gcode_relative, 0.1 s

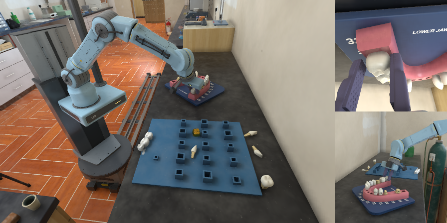R 646 274 62, 2 41 -91, -100 9 2, 32. Camera 1017 -368 491, -51 61 -61, 79 61 -6

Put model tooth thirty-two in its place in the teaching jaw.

G91 G1 X-0.5 Y-0.5 Z4.1
